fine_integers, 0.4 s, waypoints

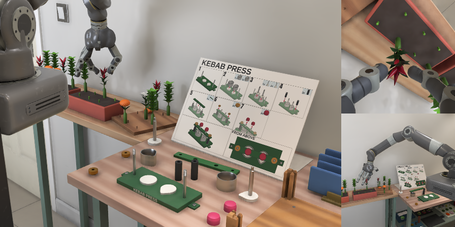R 778 259 178, 23 11 -97, -43 90 0, 30, tips 0 -28 176, 30 95 176, 0 25 178, -30 95 176. Camera -544 -671 583, 85 41 -34, 44 -90 1
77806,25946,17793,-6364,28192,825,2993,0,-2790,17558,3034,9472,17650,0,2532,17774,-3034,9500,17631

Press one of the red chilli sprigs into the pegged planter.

77789,25964,17912,-6363,28167,823,3097,0,-3020,17573,3034,9430,17669,0,2728,17791,-3034,9487,17641
